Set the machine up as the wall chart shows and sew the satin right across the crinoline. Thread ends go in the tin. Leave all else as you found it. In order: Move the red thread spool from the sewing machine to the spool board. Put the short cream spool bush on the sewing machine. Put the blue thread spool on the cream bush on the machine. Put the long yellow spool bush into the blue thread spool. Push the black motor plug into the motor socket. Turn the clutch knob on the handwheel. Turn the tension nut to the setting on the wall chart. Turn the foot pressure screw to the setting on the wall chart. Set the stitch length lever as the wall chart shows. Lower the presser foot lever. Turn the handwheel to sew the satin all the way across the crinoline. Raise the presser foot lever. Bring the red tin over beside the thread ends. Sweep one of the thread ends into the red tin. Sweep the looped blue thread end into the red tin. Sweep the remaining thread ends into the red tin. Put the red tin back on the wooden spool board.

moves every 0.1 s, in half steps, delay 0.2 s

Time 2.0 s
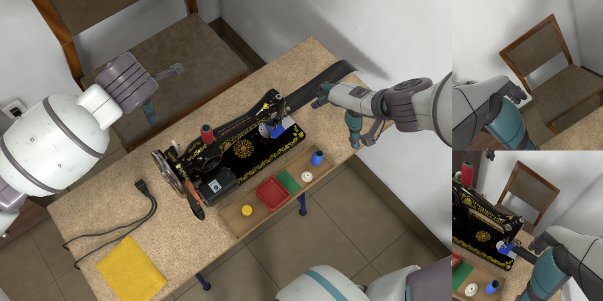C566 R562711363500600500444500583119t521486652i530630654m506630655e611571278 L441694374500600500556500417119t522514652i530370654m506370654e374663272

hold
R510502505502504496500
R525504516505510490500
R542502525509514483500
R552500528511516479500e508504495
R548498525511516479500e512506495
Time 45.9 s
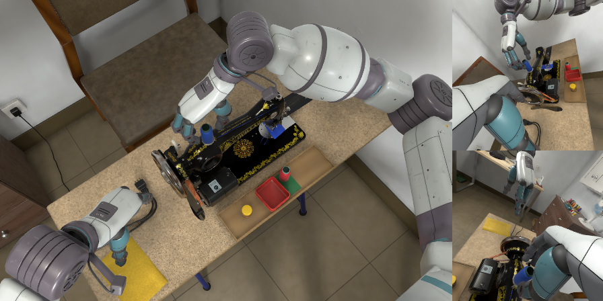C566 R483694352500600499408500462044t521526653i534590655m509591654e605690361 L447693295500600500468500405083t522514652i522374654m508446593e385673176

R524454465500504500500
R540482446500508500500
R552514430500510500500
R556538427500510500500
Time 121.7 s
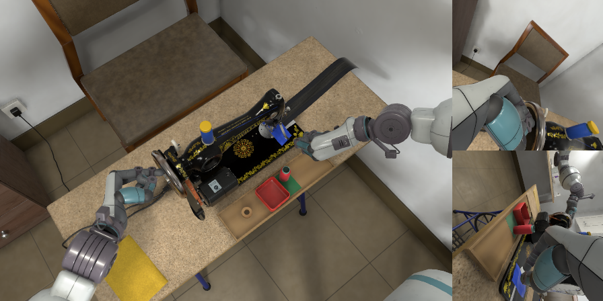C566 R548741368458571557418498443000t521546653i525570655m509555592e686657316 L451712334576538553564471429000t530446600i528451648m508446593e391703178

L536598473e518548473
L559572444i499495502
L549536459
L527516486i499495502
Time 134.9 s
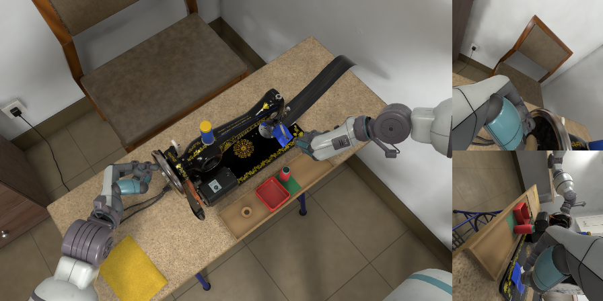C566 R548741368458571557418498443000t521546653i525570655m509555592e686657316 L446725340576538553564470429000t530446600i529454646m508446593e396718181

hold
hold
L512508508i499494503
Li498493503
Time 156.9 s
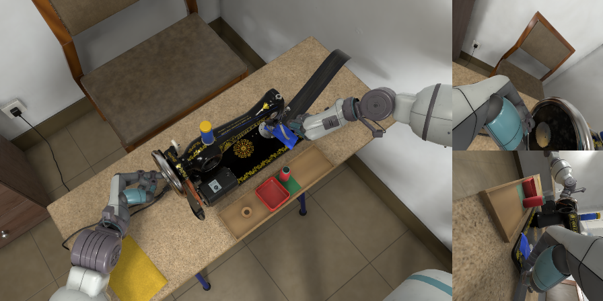C566 R546751387458571557418497443000t521546653i524570655m509555592e681673323 L450732335576537553564471429000t530446600i528450649m508446593e404732176

L536406482e481474515
R504504502 L505398522i499498501e476470553
L475424564i499498501e481478575
L457464588i499499501e491490582
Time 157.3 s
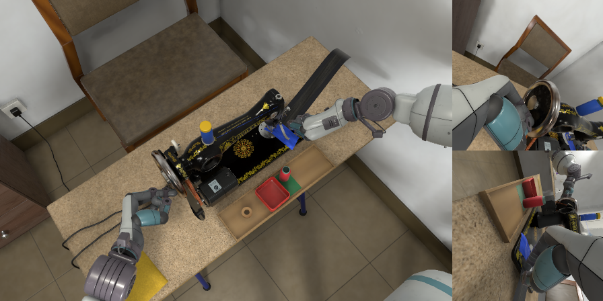C566 R546751387458571557418497443000t521546653i524570655m509555592e680673323 L459721322575538554565471430000t530446600i527446650m508446593e403729169

R502504501 L457522588i500501500e506512565
L468570569i500501500e516530539
L499602529i500500501e524542501
L529608485e527544464
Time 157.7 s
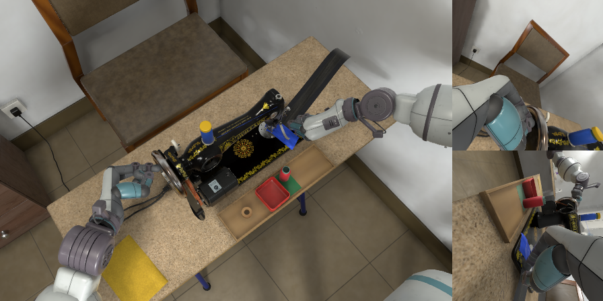C566 R546751387458571557418497443000t521546653i524570655m509555592e681673323 L448713336576538553564471429000t530446600i528451649m508446593e400726182

L560576445i499498501e523534440
R504504500 L573536429e518522435
L557514452i500499500e512512461
Li499497501
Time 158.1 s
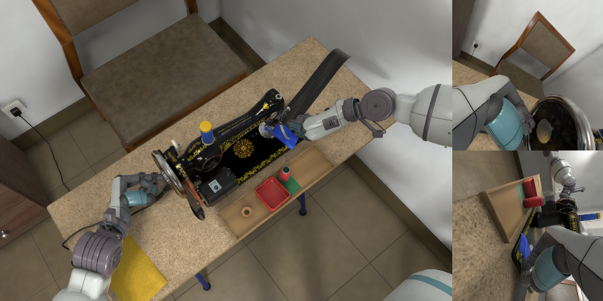C566 R546751387458571557418497443000t521546653i524569655m509555592e681673323 L450732334576537553564471429000t529447600i528450650m508446593e405732175

Ri500500499
L514506507
Ri500501500 Li498494503
hold
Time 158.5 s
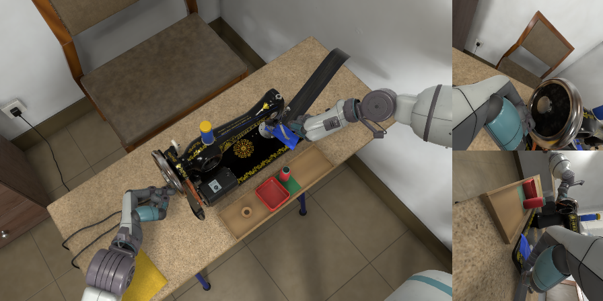C566 R547751387458571557418497443000t521546653i524569655m509555592e681673323 L456733327576537554565471429000t530446600i528453647m508446593e406733169

R501500503 L512504503
R503488499 L495504493
R505474489 L476502477499502502500
R508472461 L459492460503506508500i499496502
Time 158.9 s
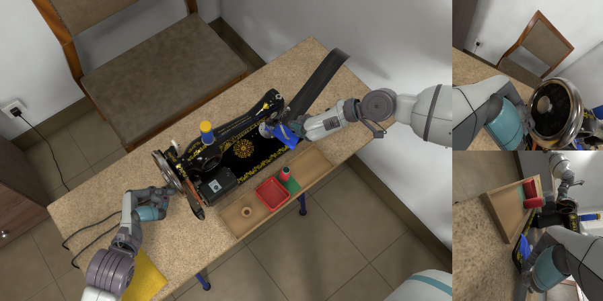C566 R547751387458571557418497443000t521546653i524570655m509555592e681673323 L456733327576537554564471429000t530446600i528452648m508446593e406733169

R507480436 L457484448504512515500i499494503
R497488429 L475478455505518522500i499494503
R484494437 L498474468506522525500
R467500455 L511474478506522528500
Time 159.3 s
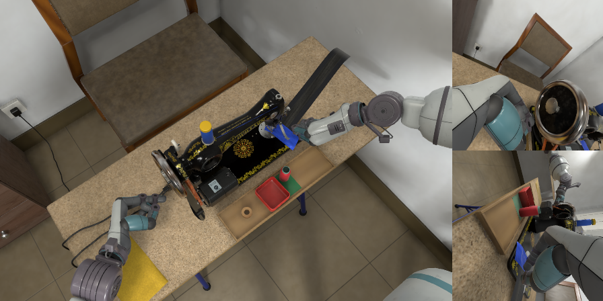C566 R548746379458571557418498443000t521546653i524570655m509555592e684665319 L449732319576541550563476426000t530446600i527444652m508446593e402725160

R456500476 L516474481506522528500
R461494498 L516474481506524528500
R474484516 L517474479506524528500
R489468513 L518472478506524528500
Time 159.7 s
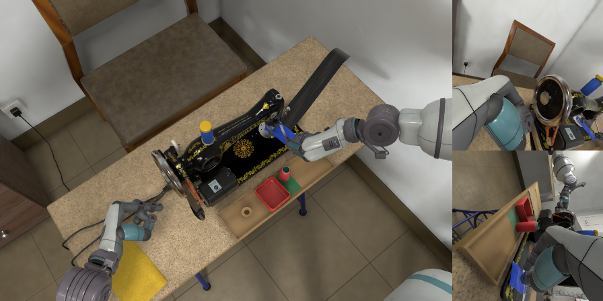C566 R542746369458571557418498443000t521546653i524570655m509555592e683666320 L450727313573555541553492416000t530446600i526440654m508446593e398716157

R503456499i500499500 L520472478505522527500e486468502
R507450495 L519472480506522528500
R504450497 L519474480506524528500
R497452505i500497499 L519474480507524526500
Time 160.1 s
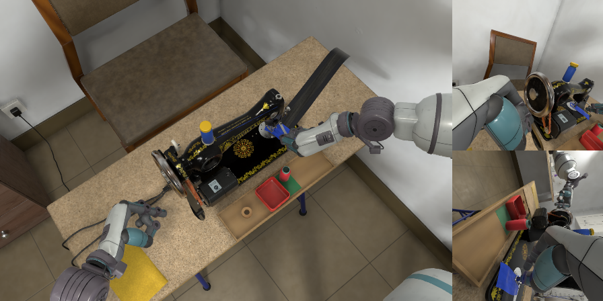C566 R539740370458571557418498443000t521546653i524572655m509555592e682667321 L454722308566568532538506408000t530446600i526440654m508446593e396710157

R491454513 L520476481506522525500
R487460518i500497500 L521478484505522527500
R486472520 L525478486506524528500
R490484515 L527480486506524528500
